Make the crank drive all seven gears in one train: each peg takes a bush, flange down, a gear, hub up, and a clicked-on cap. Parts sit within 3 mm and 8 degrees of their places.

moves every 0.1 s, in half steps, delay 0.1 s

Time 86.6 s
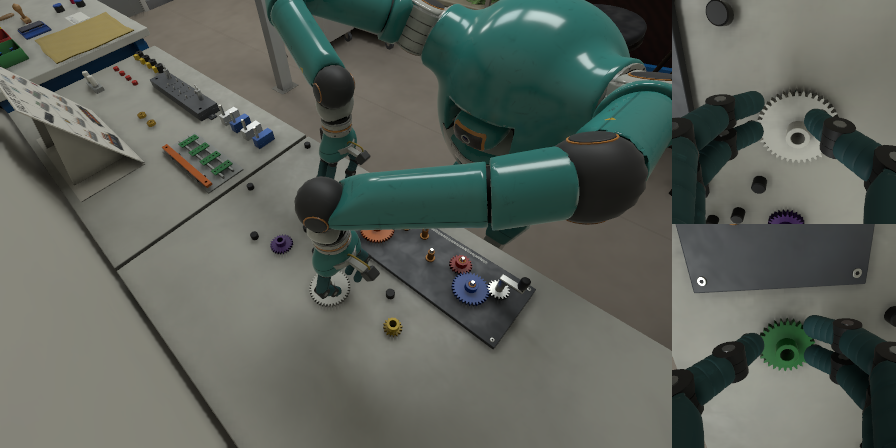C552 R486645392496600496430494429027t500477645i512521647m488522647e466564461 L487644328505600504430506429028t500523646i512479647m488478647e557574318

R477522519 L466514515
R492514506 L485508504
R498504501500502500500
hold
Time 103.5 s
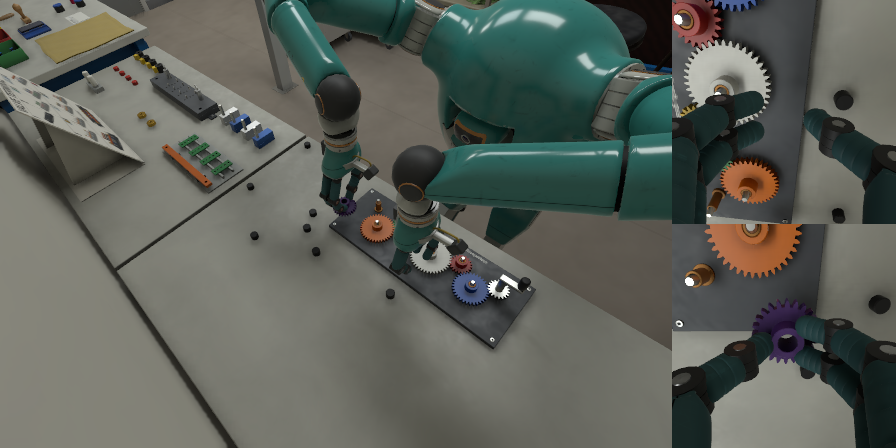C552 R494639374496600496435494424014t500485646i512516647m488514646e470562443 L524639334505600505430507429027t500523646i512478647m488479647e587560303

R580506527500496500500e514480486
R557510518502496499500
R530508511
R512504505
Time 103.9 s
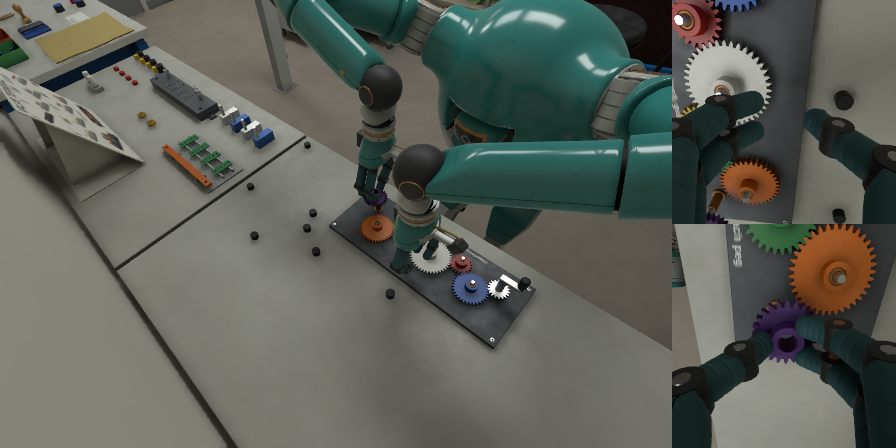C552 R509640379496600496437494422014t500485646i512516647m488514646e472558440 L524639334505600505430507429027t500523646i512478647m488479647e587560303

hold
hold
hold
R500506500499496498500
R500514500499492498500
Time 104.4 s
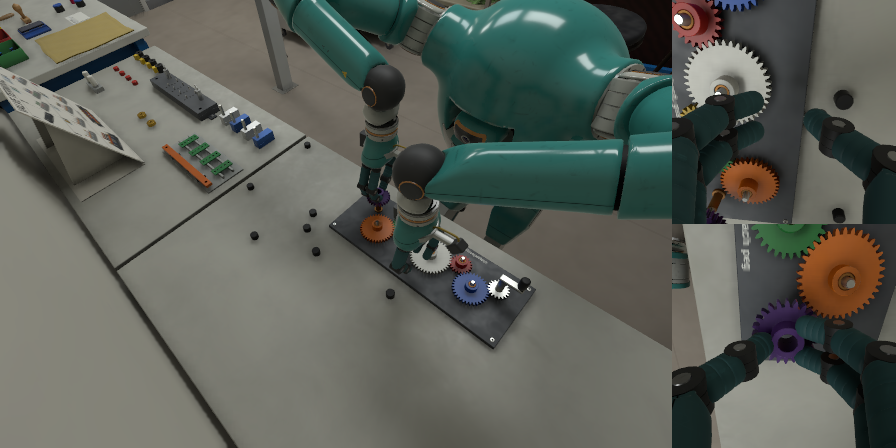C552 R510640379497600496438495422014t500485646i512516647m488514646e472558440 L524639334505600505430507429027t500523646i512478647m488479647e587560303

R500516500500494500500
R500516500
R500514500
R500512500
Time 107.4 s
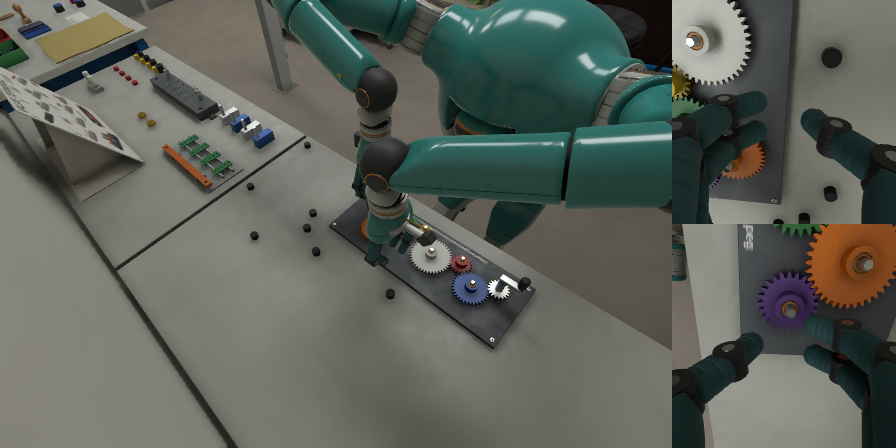C552 R507643385497600495439494421028t500477646i512522647m488521647e470560444 L511638338505600505430507429023t500520646i512480647m488480647e577561308

R441498585500504500500 L398510537
R439502587500506500500e496514618 L400514539
R439502587500506500500e507516616 L401522537
R441502585501506502500 L406530534
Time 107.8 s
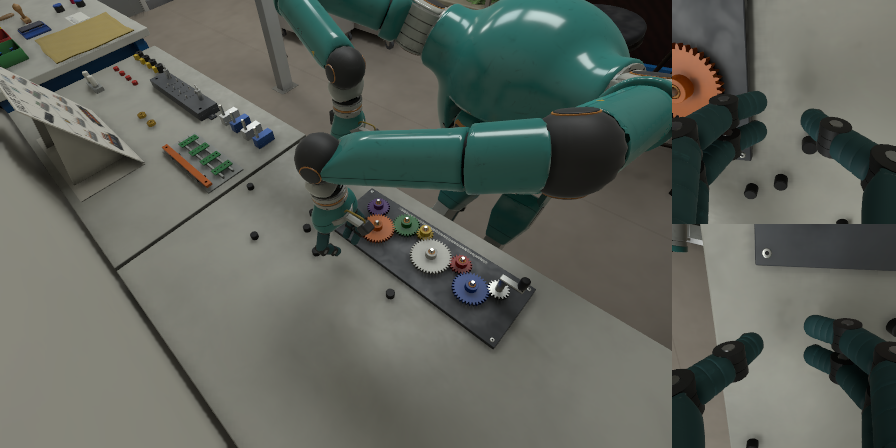C552 R494642403497600495436494423028t500477646i512522647m488521647e467562468 L488641347506600505430508429023t500520646i512480647m488481647e557568321

R439506587501504502500 L425536528
R438508585500504500500 L454536517
R441508585500506500500 L479528507
R441510582501506502500 L493512501
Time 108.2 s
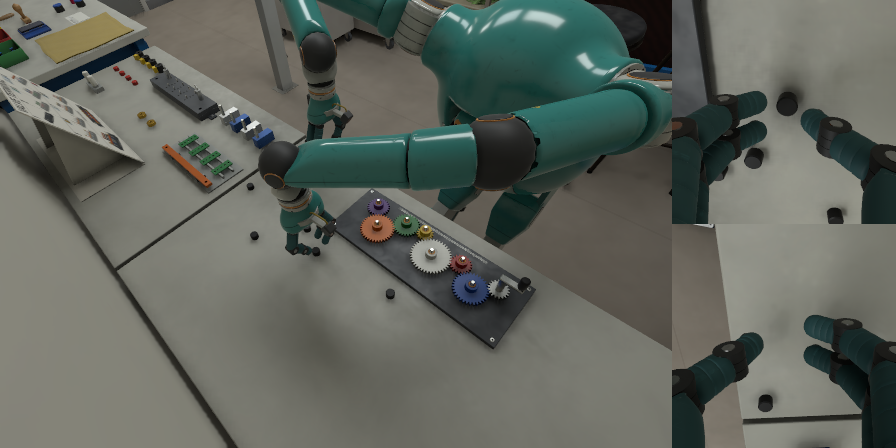C552 R480643422497600495434494425028t500477646i512522647m488521647e472569495 L475648352506600505430508429023t500520646i512480647m488481647e544578334

R441516582500506503500
R444522577
R454526564501504502500
R471526540
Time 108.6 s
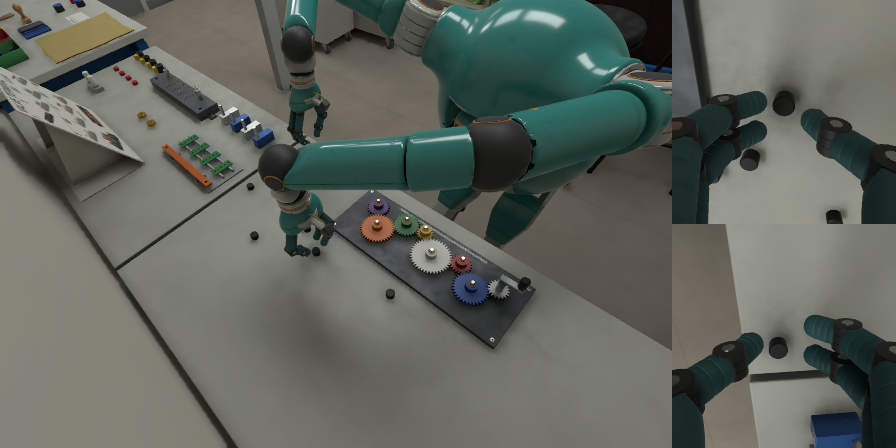C552 R468647440495600494431493428028t500477646i512522647m488521647e482576514 L474649352505600505430507429023t500520646i512480647m488481647e543580335

R487518519500502500500
R495508507
hold
hold
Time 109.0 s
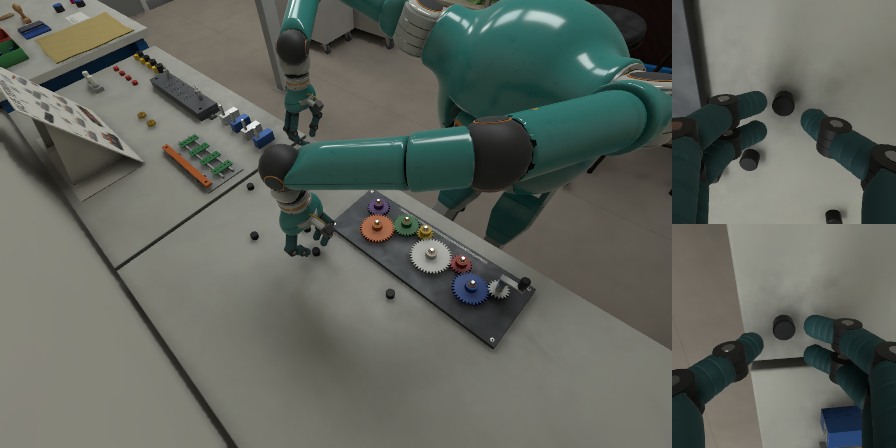C552 R465651444495600495430493429028t500477646i512522647m488521647e486578518 L474649352505600505430507429023t500520646i512480647m488481647e543580335

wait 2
L500514500
L502526499
L502526499
L500516500
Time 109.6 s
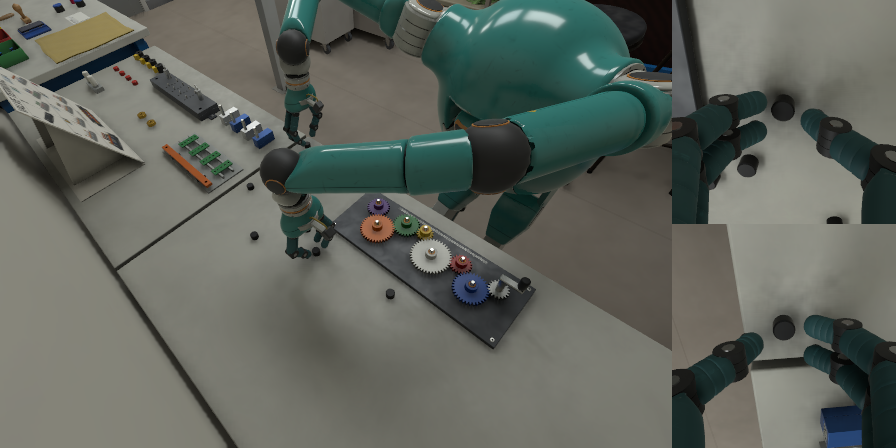C552 R465650444495600495430493429028t500477646i512522647m488521647e485578518 L474652351505600505430507429023t500520646i512480647m488481647e543581335

hold
hold
hold
Lt500495500i500506500m500506500
hold
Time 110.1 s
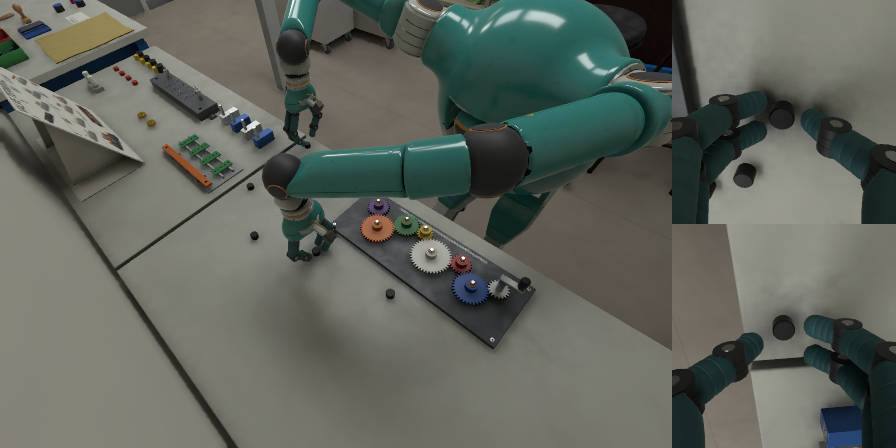C552 R465650444495600495430493429028t500477646i512522647m488521647e485578518 L474654351505600505430507429023t500520646i512480647m488481647e543582335

Lt500495500i500506500m500506500
Lt500495500i500506500m500506500
Lt500495500i500506500m500506500
Lt500499499i500502499m500502499
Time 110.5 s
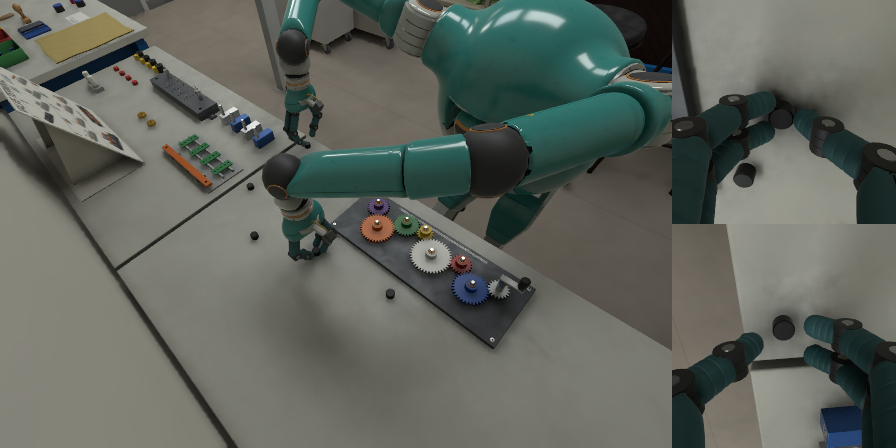C552 R465650444495600495430493429028t500477646i512522647m488521647e485578518 L474654351505600505430507429010t500515646i512487648m488487647e543582335

Lt500492496i500507497m500507497
Lt500483492i500513494m500512494
Lt500478489i500516492m500516492
Lt500480490i500516492m500515493
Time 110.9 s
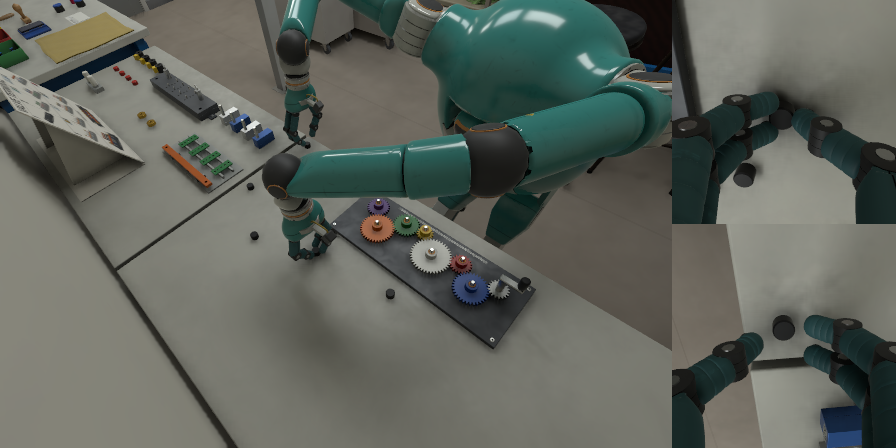C552 R465650444495600495430493429028t500477646i512522647m488521647e485578518 L474654351505600505430507429008t500513645i512488647m488489647e543582335

L502492499i500517492m500515493
L503478500i500516493
L521466493
L549458480e541444456
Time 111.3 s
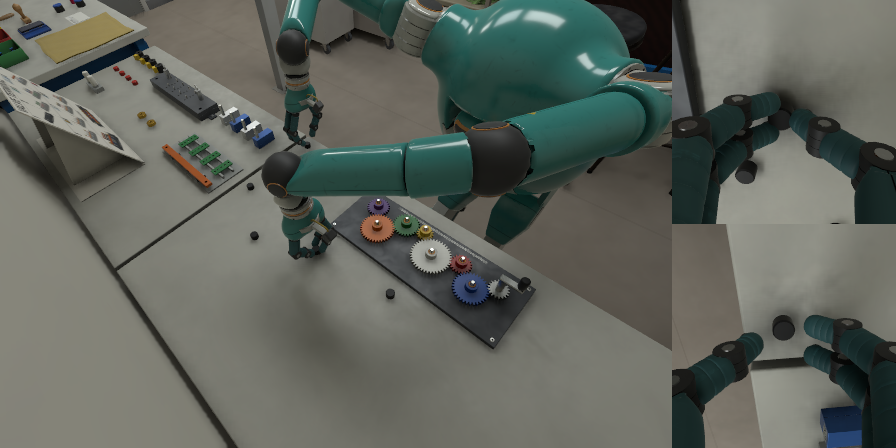C552 R465650444495600495430493429028t500477646i512522647m488521647e485578518 L475651351505600505430507429006t500512645i512489646m488490646e543581334

L574460470e557440437
L588470466e571450429
L593478465e576458432
L596484465
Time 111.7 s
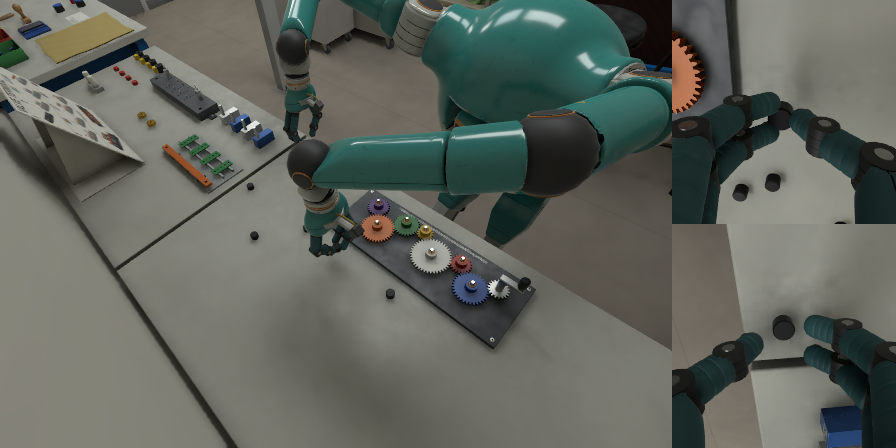C552 R465650444495600495430493429028t500477646i512522647m488521647e485577518 L489644346504600504430506429006t500512645i512489646m488490646e555569322

L596486465
L597490464
L596492462
L596494462
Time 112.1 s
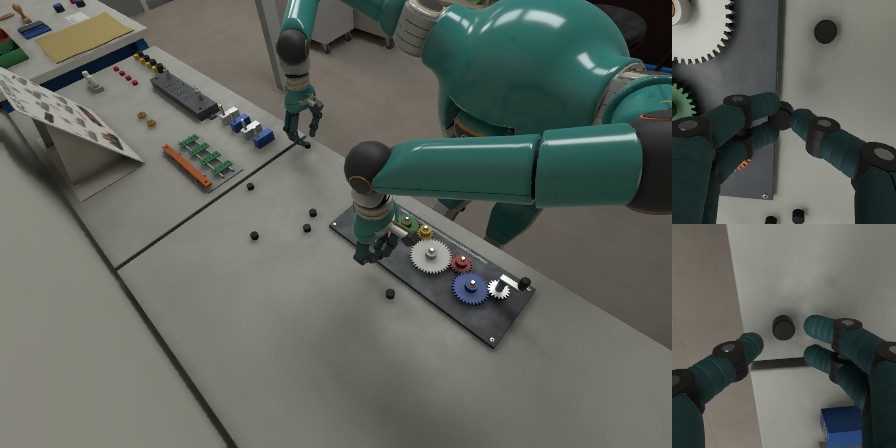C552 R465650444495600495430493429028t500477646i512522647m488521647e485577518 L513640337504600505430506429006t500512645i512489646m488490646e579562306

L597496464
L597498464e597492469
L593500465e595496476
R500500500 L590502467
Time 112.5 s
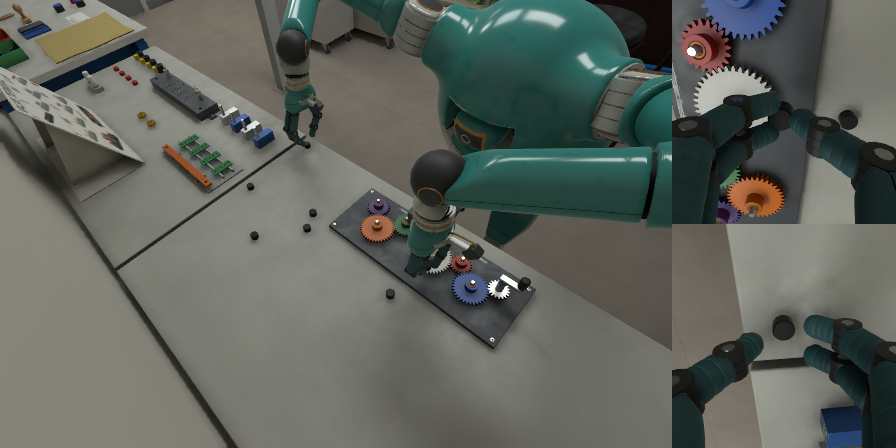C552 R465651444495600495430493429028t500477646i512522647m488521647e485578518 L532640331504600505430506429006t500512645i512489646m488490646e595561300

L575506472
L552508481
L526506491
L510502497
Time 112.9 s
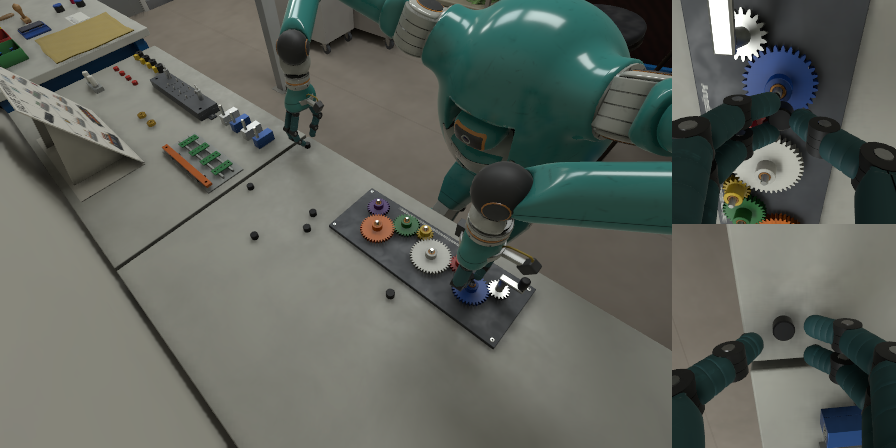C552 R465650444495600495430493429028t500477646i512522647m488521647e485578518 L548641325504600505430506429006t500512645i512489646m488490646e612563297

hold
hold
hold
R500514500 L500506500
R500528500 L500512500
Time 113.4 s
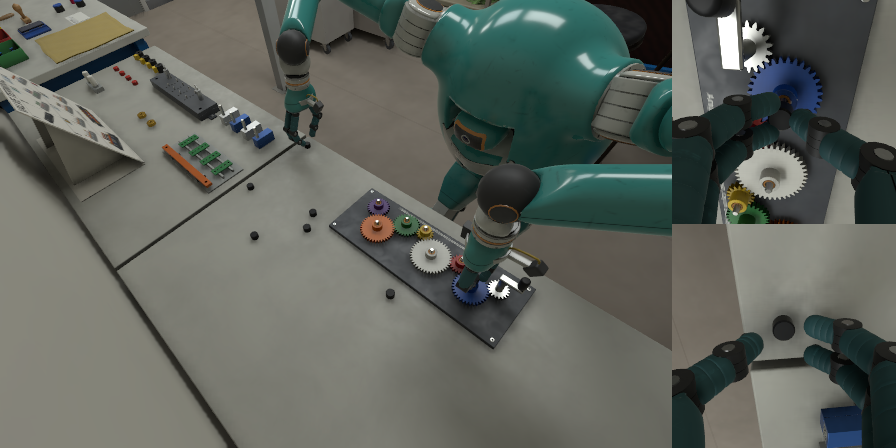C552 R465651444495600495430493429028t500477646i512522647m488521647e485578518 L549641324505600505430507429006t500512645i512489646m488490646e613563297

R500526500 L500514500
R500514500 L500512500
R500506500 L501512502
L500512500
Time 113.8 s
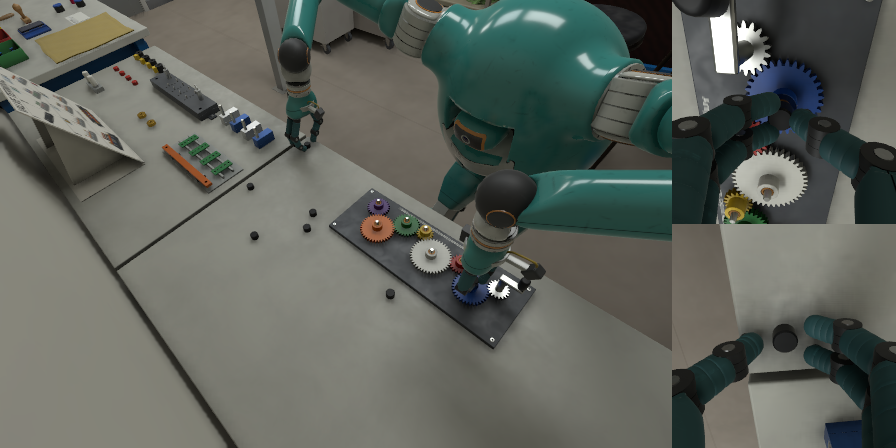C552 R465655444495600495430493429028t500477646i512522647m488521647e484578517 L549644324505600505430507429006t500512645i512489646m488490646e613564296

L500512500
L500512500
L500514500
Rt500500499 L500516500
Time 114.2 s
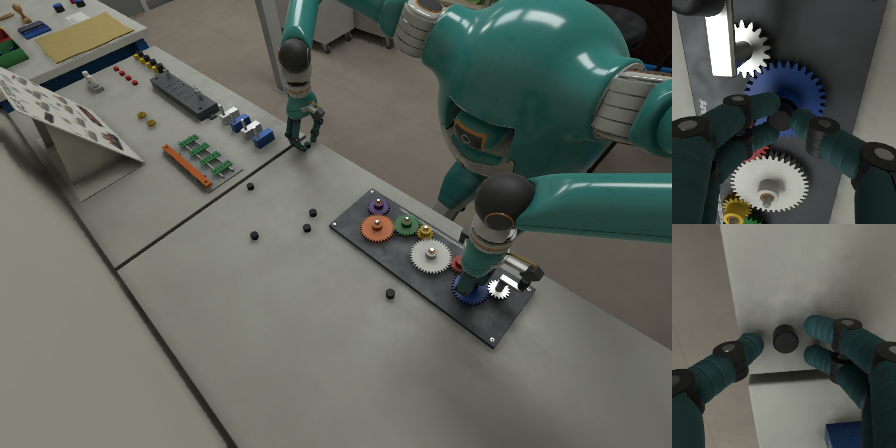C552 R465655444495600495430493429027t500477646i512522647m488521647e484578516 L549646324505600504430506429006t500512644i512489646m488490646e612565296

hold
L500512500
L500506500502500499500
Rt500500501 L500498500
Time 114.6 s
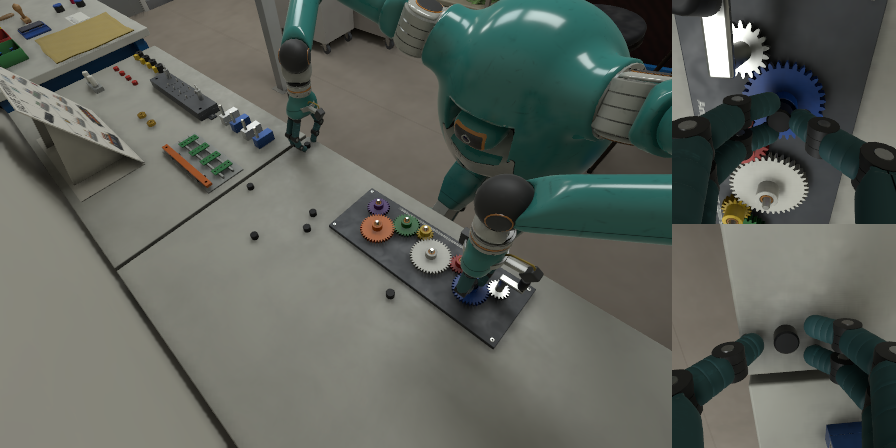C552 R465656444495600495430493429027t500477645i512522647m488521647e484578516 L549646324505600505430506429005t500512644i512489646m488489646e612565296

L500496500
L500494500
L500494500
L500494500
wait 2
Rt500506500i500494500m500495500 Lt500490496i500508497m500508497
Lt500500499i500501500m500501500
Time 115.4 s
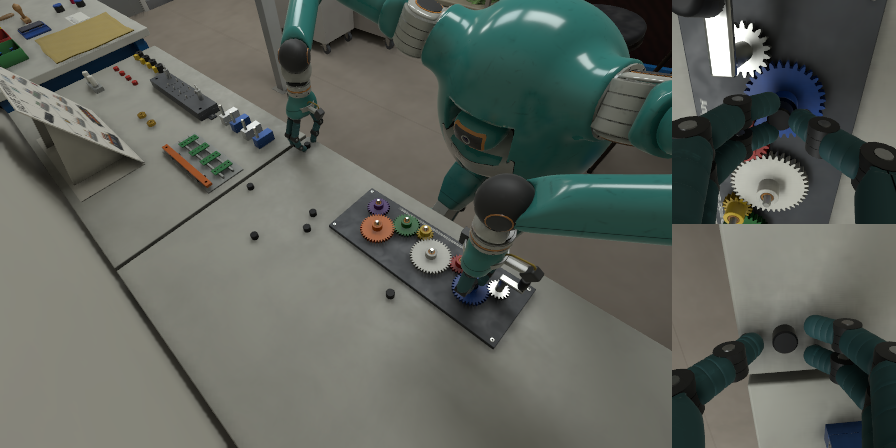C552 R465655444495600495430493429027t500477646i512522647m488521647e484578517 L549645324505600505430507429006t500512644i512489647m488489646e612565296

Rt500506500i500494500m500495500 Lt500501500i500499500m500499500
Rt500506500i500494500m500495500 Lt500502500i500498500m500497500
Rt500506500i500494500m500495500 Lt500503500i500497499m500496499
Rt500506500i500494500m500495500 Lt500505500i500494499m500494499
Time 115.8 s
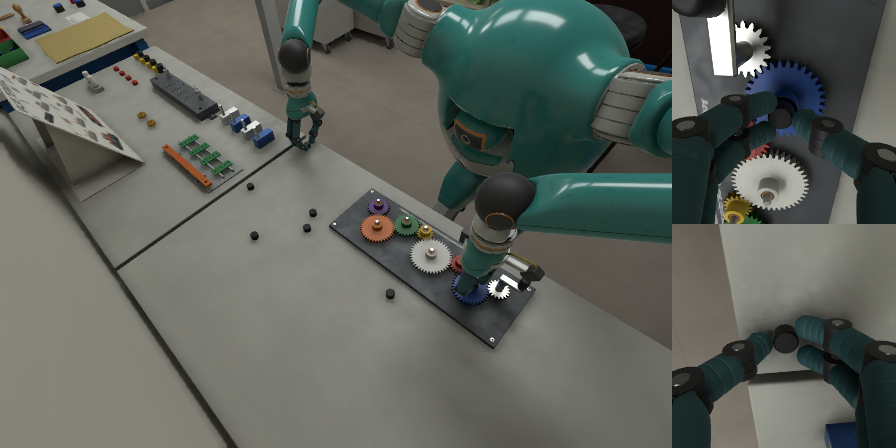C552 R465655444495600495430493429014t500484646i512515647m488516647e484578517 L550645324505600505430507429011t500515645i512486647m488487647e613564296

Rt500501499i500499499m500494499 Lt500505500i500493499m500494500
Rt500506498i500495498m500496499 Li500496500m500496500
Rt500514494i500489495m500491496
Rt500521490i500484493m500487494
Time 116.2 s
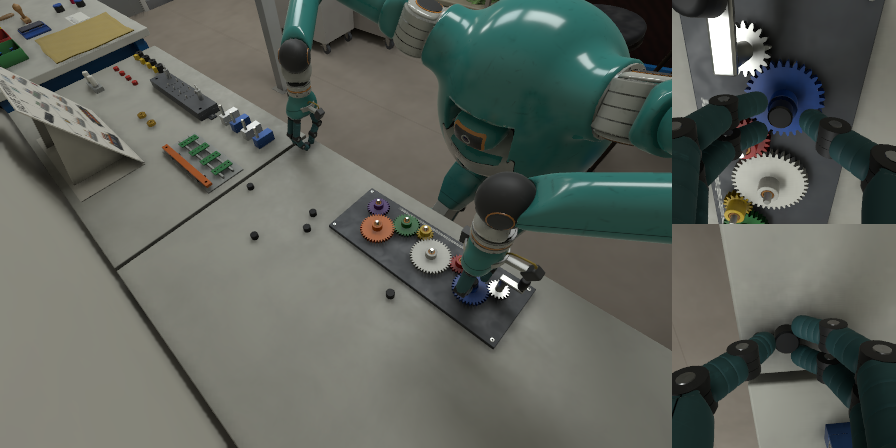C552 R465655444495600495430493429010t500486646i512513647m488512647e484578517 L549645324505600505430507429022t500520645i512480646m488481646e613564296

R502492499t500516492i500486494m500489495 L500490500
R503478497t500515493i500487495 L500472500e505486506
R513464484 L474468500e482480510
R529456460 L432482502
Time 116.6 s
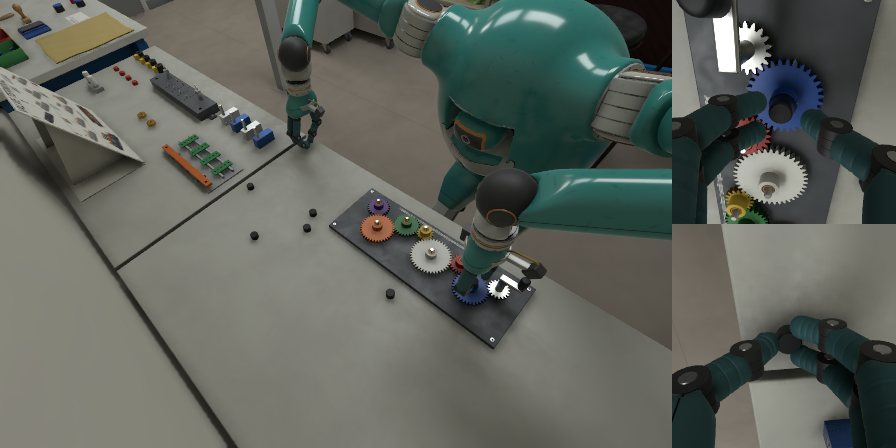C552 R465653443495600495430493429006t500489645i512512647m488512647e485578517 L549642324505600505430507429023t500520645i512480647m488480646e613563297

R541460437 L399498503
R550468425e457470432 L388508502
R556476420 L392520501
R559480418 L398530502
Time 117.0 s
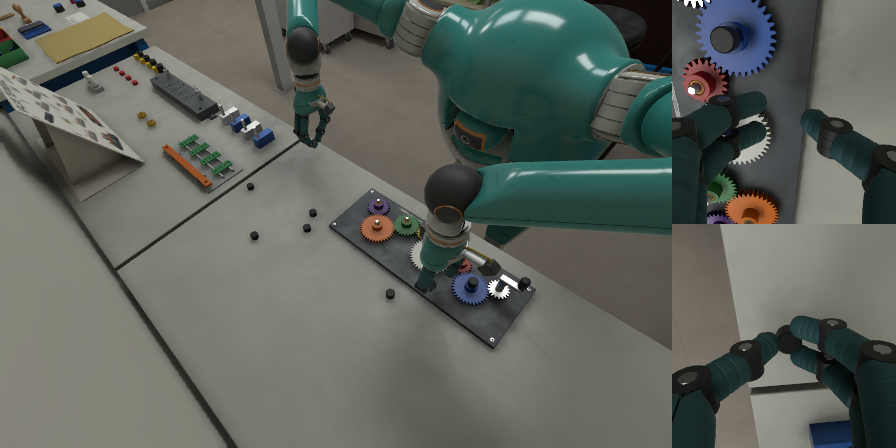C552 R475644429495600495430493429007t500489645i512512647m488512647e476571503 L527640325506600505430508429023t500520645i512480647m488480646e589563301

R560490419500500500500t500515493i500486494m500488495 L420538501
R557492419500500500500t500516492i500485494 L452540501
R559492418e478466389 L477532501
R561494416t500517491i500484493m500487494e488466382
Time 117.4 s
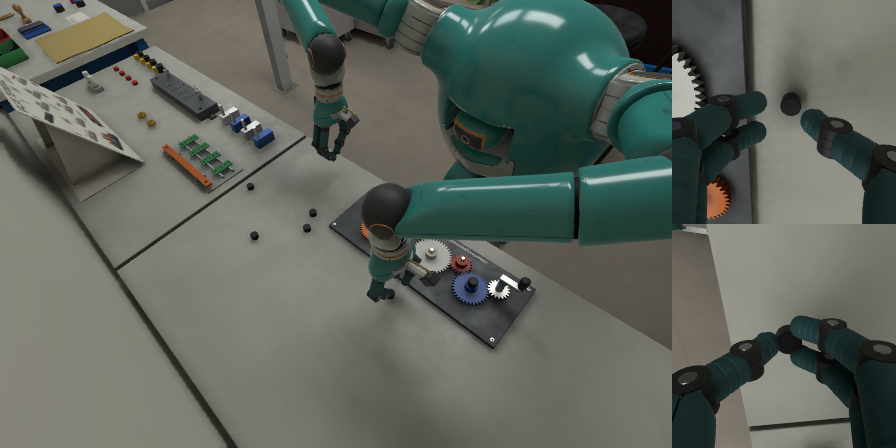C552 R488642411495600495430493429006t500489645i512512647m488512646e469564479 L512648325506600505430508429023t500520645i512480647m488480646e577568304

R559496418e497474383
R559498418e505478387 L502500499
R557500419t500517492
R554502421
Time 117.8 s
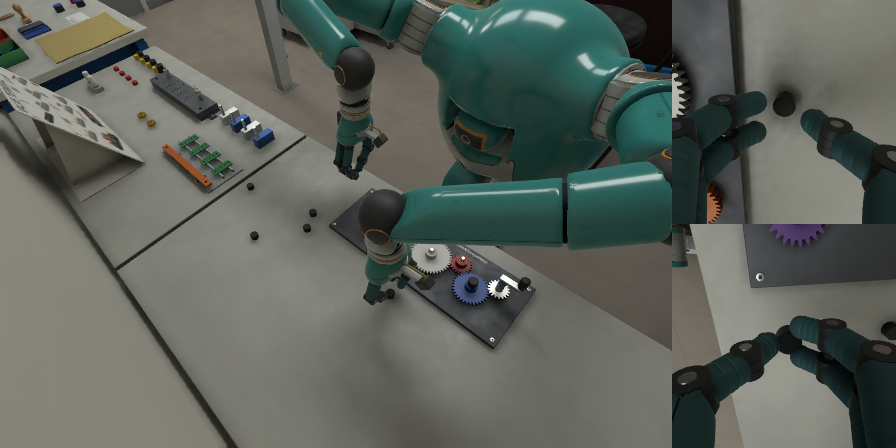C552 R501641392495600495430493429006t500489645i512512647m488512646e469559453 L512649325505600505430507429023t500520645i512480647m488480646e577568304

R544506437
R531508456
R516506476
R506504492
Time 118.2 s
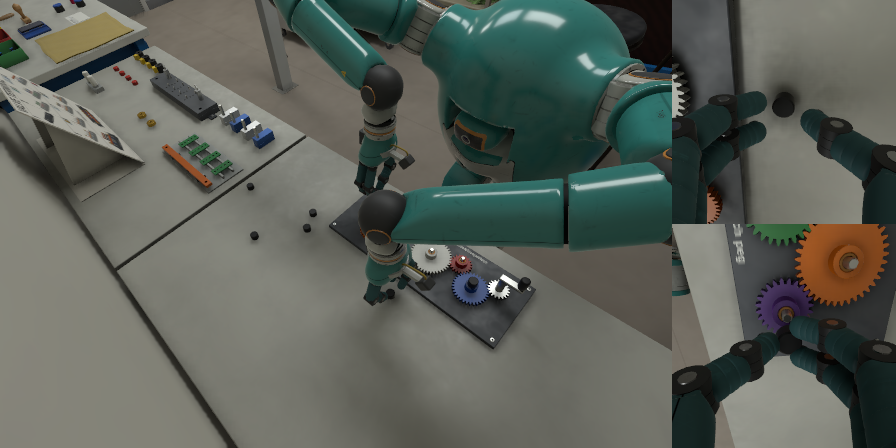C552 R510642381495600495430493429006t500489645i512512647m488512646e472559441 L512649325505600505430507429023t500520645i512480647m488480646e577568304

hold
hold
hold
R500504500 L500514500
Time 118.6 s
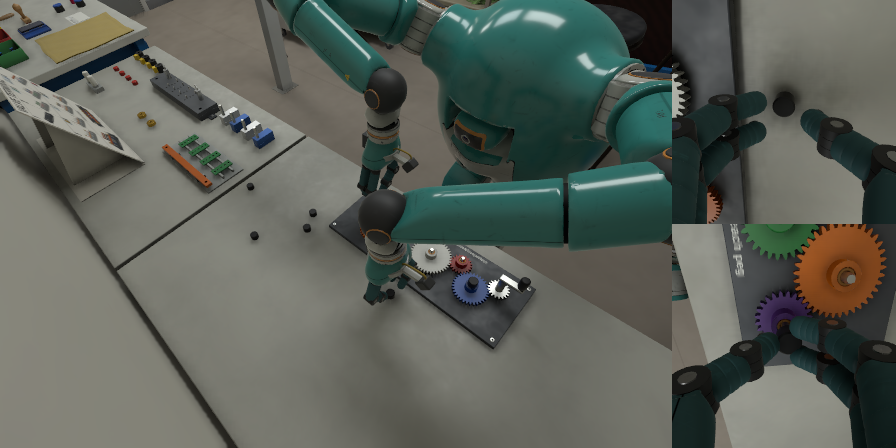C552 R510642380495600495430493429006t500489645i512512647m488512646e472559439 L512649325505600505430507429023t500520645i512480647m488480646e577568304

R500510500 L500526500
R500514500 L500526500
R500512500 L500516500
R500510500
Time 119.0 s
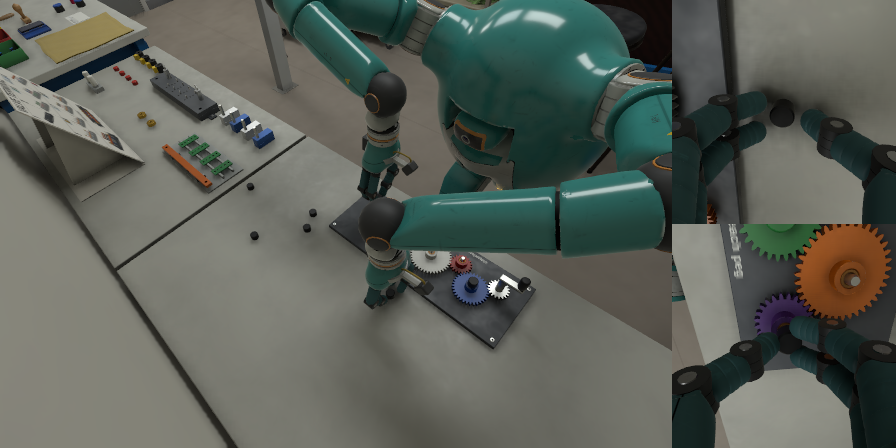C552 R510644380495600495430493429006t500489645i512512647m488512646e472560439 L512654325505600505430507429023t500520645i512480647m488480646e576570304

R500512500
R500512500
R500512500
R500512500t500519490i500483493m500485493
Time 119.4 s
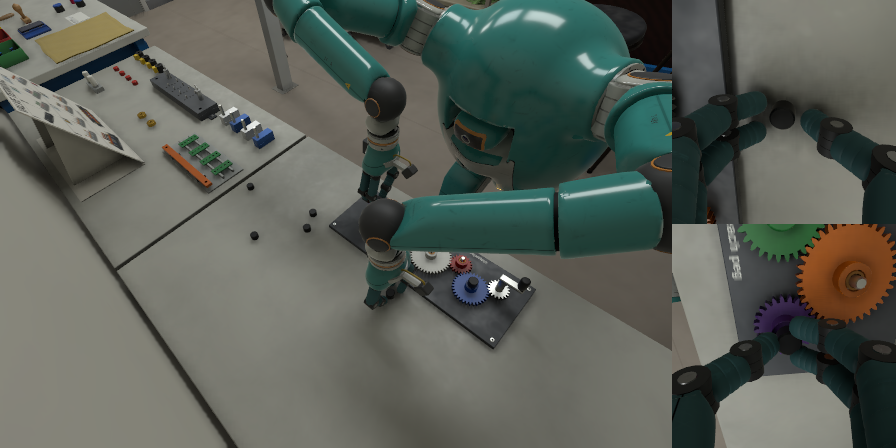C552 R511646380495600495430493429006t500489645i512512646m488511646e472561438 L512654325505600505430507429023t500520645i512480647m488480646e576571304

R500514500t500520490e502502493
Re503498495
R500510500 Le500494503
R500504500
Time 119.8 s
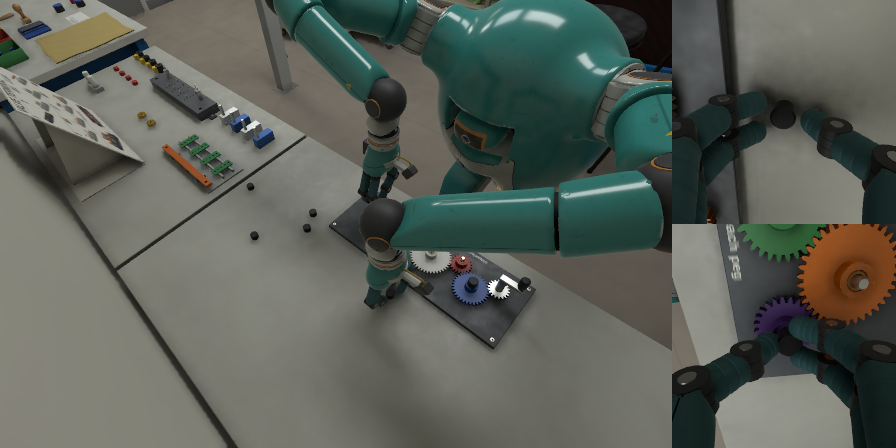C552 R511647380495600494430493429006t500489645i512512646m488511646e472561438 L512654325505600505430507429023t500520645i512480647m488480646e576571304

R500496500
R500494500
R500492500
R500492500
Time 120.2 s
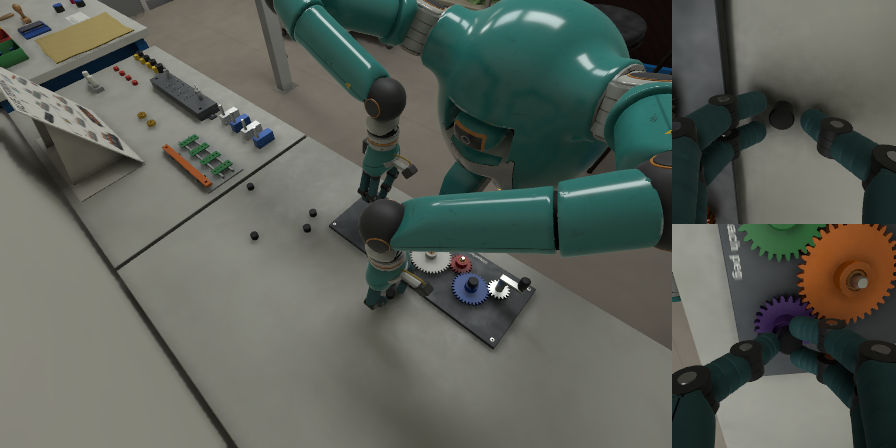C552 R511646380495600495430493429006t500489645i512512647m488512646e472560438 L512654325505600505430507429023t500520645i512480647m488480646e576570304

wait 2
Rt500510496i500491497m500492497 Lt500496500i500505500m500504500
R500492500t500501500i500499500m500499500
Rt500499500i500501500m500501500 Lt500496501i500505500m500504501
Rt500498499i500502499m500502499 Lt500496501i500505500m500504501
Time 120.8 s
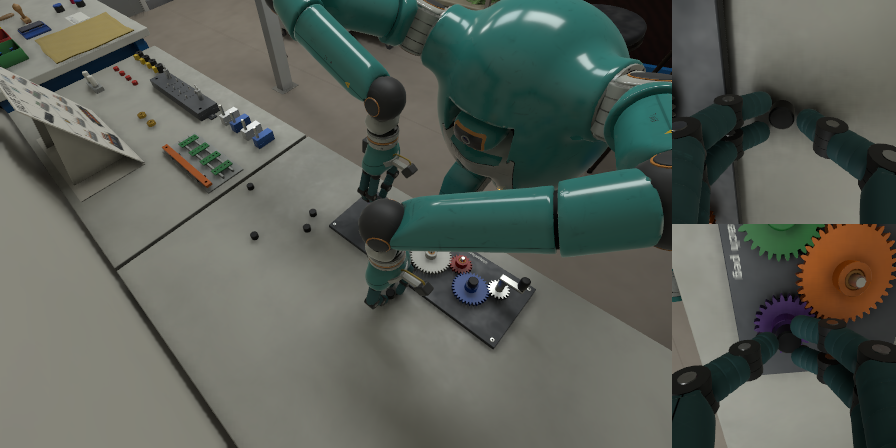C552 R510646380495600495430493429009t500487646i512513648m488513647e472560438 L512654325505600505430507429016t500517645i512484647m488483646e576570304

Rt500497499i500503499m500503499 Lt500496500i500505500m500505500
Rt500494499i500506499m500507499 Lt500495500i500505500m500506500
Rt500494500m500506501 Lt500500499i500500499m500506500
Rm500503501 Lt500495498i500504498m500503498
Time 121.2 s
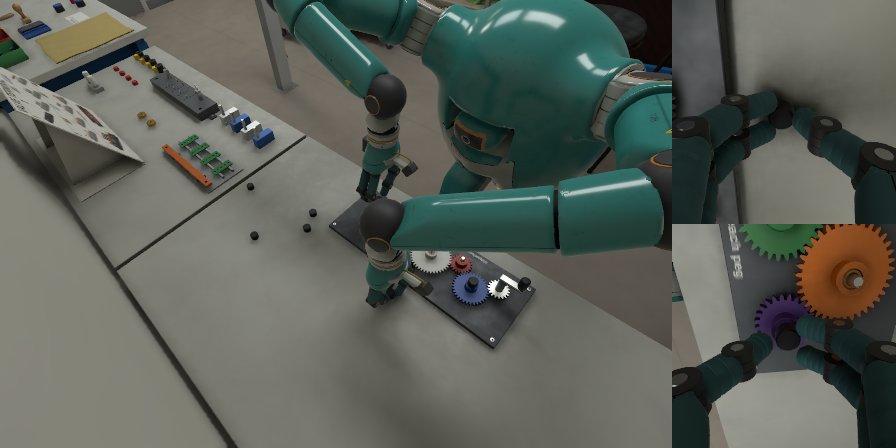C552 R510645380495600495430493429018t500482645i512518647m488518646e472560439 L512654325505600505430507429010t500514646i512487647m488487647e576570304

Ri500501500 Lt500487494i500510496m500508496
Lt500483493i500513495m500510495
R500492500 L501490502t500485493
R500476500 L503472500
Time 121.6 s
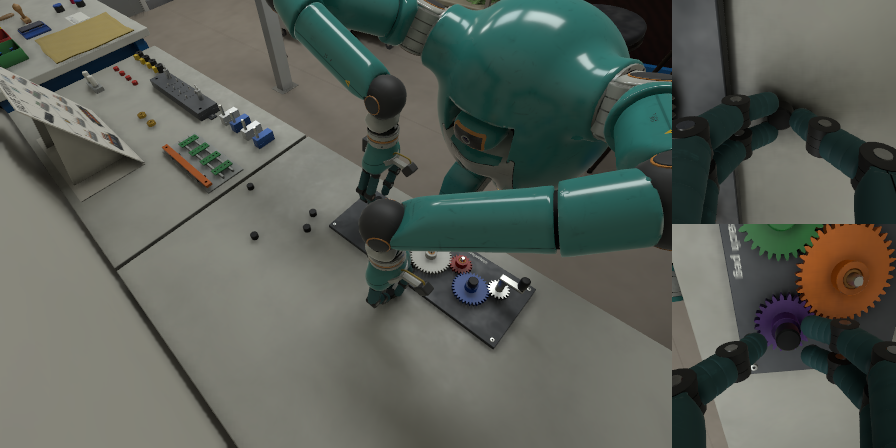C552 R510645380495600495430493429023t500480645i512520646m488519647e472560439 L512653325505600505430507429007t500512645i512488646m488489646e576570304

R481470495 L521454506
R446478488 L551444518m500511495
R418490479 L577450527
R404500478e486514524 L594464532t500486493i500513495
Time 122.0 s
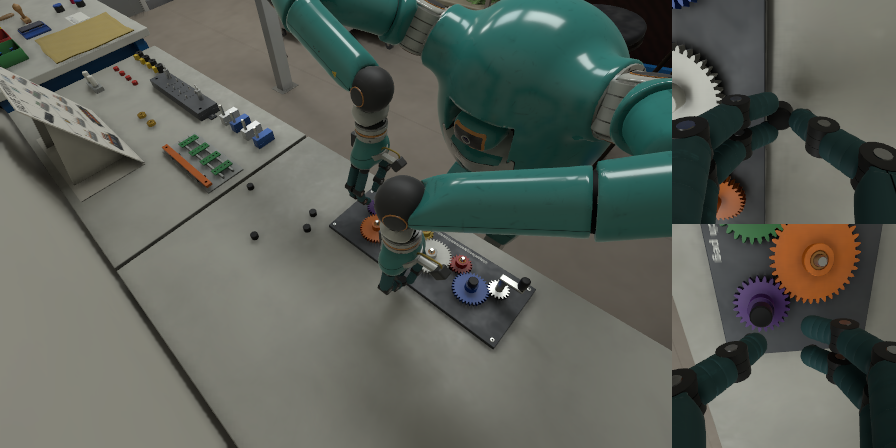C552 R503640378495600495430493429023t500479645i512520646m488519647e471559442 L520644328505600505430507429007t500512645i512488646m488489646e582565303

R401508478 L600480534t500484492i500514494m500513494
R401512478 L602490535t500482491i500516494m500514494
R405524480 L587500530t500481490i500517493m500515493e560490492
R413532479 L561508520i500516493
